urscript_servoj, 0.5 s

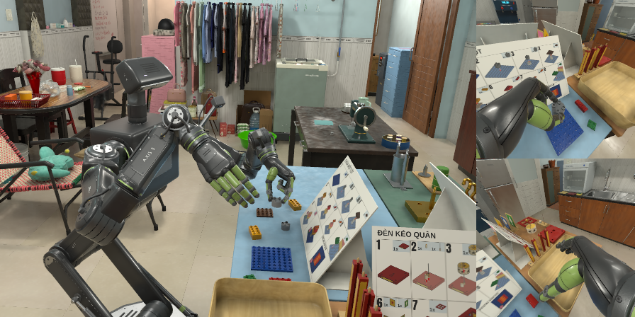R joints 78 53 -33 112 52 -105 96, 528 -295 352, 50 41 -76, 64 -77 0, 96, tips 15 -12 123, 21 106 124, 4 106 125, -13 107 122, -28 104 102. L joints 58 22 -41 109 45 -83 75, 527 -6 197, 3 -63 -78, -100 -5 0, 14, tips 15 -28 124, 15 -68 125, 7 -45 62, -10 -43 56, -22 -42 50. Torso joints 344. Base. Camera 850 -1145 739, -35 88 -33, 92 38 3
servoj([1.3595, 0.9220, -0.5730, 1.9535, 0.9097, -1.8291, 1.6838]) # right
rq_move(0) # right
set_thumb([0.015, -0.012, 0.123]) # right
set_index([0.021, 0.106, 0.124]) # right
set_middle([0.004, 0.106, 0.125]) # right
set_ring([-0.013, 0.107, 0.122]) # right
set_little([-0.028, 0.104, 0.102]) # right
servoj([1.0157, 0.3808, -0.7136, 1.9002, 0.7863, -1.4405, 1.3080]) # left
rq_move(219) # left
set_thumb([0.015, -0.028, 0.124]) # left
set_index([0.015, -0.068, 0.125]) # left
set_middle([0.007, -0.045, 0.062]) # left
set_ring([-0.010, -0.043, 0.056]) # left
set_little([-0.022, -0.042, 0.050]) # left
set_torso([0.344])
set_base([0.000, 0.000, 0.0000])

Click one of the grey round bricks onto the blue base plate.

servoj([1.3614, 0.9200, -0.5736, 1.9556, 0.9098, -1.8318, 1.6858]) # right
servoj([0.9010, 0.2752, -0.8275, 1.7591, 0.5990, -1.2556, 1.2994]) # left
rq_move(255) # left
set_thumb([0.018, -0.058, 0.112]) # left
set_index([0.020, -0.037, 0.112]) # left
set_middle([0.007, -0.044, 0.063]) # left
set_ring([-0.010, -0.042, 0.056]) # left
set_little([-0.021, -0.041, 0.051]) # left
set_base([0.000, 0.000, -0.0003])
